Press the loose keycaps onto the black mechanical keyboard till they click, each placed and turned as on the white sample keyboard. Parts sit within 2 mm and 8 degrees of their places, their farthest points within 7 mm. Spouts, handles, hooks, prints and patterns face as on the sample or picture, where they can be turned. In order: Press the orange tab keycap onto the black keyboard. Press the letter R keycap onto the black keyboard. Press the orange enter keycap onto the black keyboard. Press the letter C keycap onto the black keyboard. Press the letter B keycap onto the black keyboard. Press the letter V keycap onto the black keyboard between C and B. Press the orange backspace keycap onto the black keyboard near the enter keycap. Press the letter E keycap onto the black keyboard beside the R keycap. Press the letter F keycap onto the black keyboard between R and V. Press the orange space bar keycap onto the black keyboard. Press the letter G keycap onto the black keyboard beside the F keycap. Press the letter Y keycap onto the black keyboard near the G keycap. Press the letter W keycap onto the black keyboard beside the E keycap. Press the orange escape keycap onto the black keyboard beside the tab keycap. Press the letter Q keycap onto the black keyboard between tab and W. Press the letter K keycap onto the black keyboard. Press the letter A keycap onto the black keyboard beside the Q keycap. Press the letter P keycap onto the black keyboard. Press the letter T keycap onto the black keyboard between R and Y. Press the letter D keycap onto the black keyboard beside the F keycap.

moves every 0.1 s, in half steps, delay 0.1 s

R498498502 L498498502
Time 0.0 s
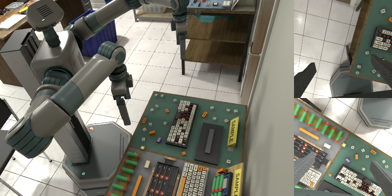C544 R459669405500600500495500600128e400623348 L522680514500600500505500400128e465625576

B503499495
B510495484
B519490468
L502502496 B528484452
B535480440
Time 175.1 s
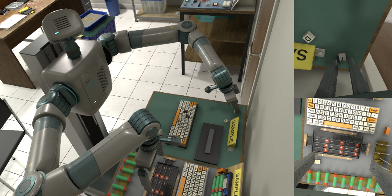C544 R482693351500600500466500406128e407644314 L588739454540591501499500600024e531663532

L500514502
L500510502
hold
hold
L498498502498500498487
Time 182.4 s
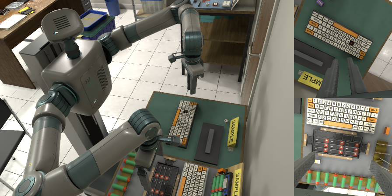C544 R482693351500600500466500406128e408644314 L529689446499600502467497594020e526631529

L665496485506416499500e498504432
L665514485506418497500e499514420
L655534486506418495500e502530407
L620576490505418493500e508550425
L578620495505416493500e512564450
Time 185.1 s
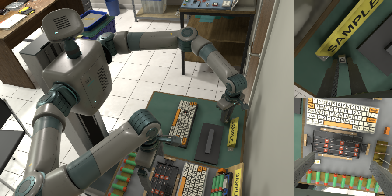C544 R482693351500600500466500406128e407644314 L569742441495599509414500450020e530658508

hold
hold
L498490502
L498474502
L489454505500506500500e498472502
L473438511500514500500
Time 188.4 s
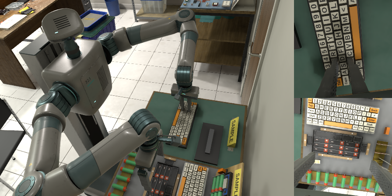C544 R482693351500600500466500406128e407644314 L522736458503599510406500534022e530647533

L492488485481500506500e498504534
L492486487481500506500
L495488493488500503485
L496496498
L498500500
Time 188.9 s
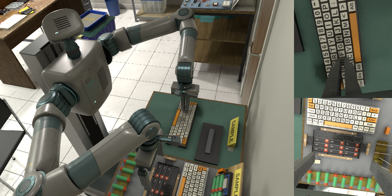C544 R482693351500600500466500406128e408644314 L521734456501600501406500534005e529647538

L498504500
L498506502
L498512502
L498518502
L500528502
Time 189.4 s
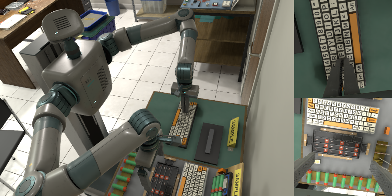C544 R482693351500600500466500406128e408644314 L521735456501600500406500534005e530648538

L500532502
L498534502
L498534502500500502500
hold
hold
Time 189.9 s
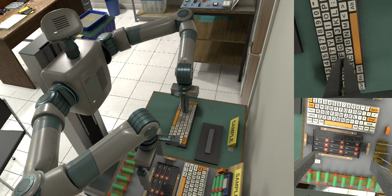C544 R482693351500600500466500406128e408644314 L521736456501600500406501534005e530649538

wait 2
L498508502
L498484502
L498458500
L498430498498500500540e493456507
L494402497498500498540
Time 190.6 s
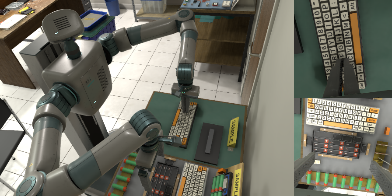C544 R482693351500600500466500406128e408645315 L521735456500600501406499534005e530649538

L493388495500500498540
L495384494500500500540
L497384492500500502540
L497396494500500502540
L496410496500500500540e485450494
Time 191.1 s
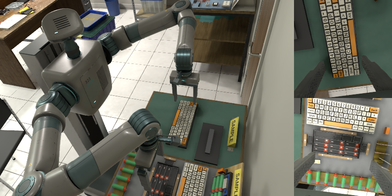C544 R482693351500600500466500406128e407644314 L520715454500600500406500534085e527636539

L496434498500500500514
L496452500
L498472500500500500500
hold
hold
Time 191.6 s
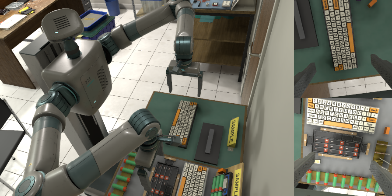C544 R482693351500600500466500406128e408644314 L520699453500600500406500534128e525629538

hold
hold
hold
hold
hold
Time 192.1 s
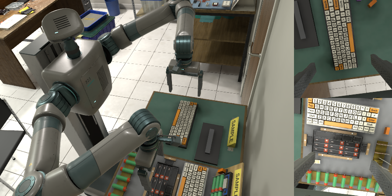C544 R482693351500600500466500406128e408644314 L520699453500600500406500534128e525628538

hold
hold
hold
hold
hold
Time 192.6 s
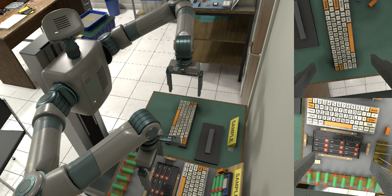C544 R482693351500600500466500406128e408644314 L520699453500600500406500534128e525628538

done
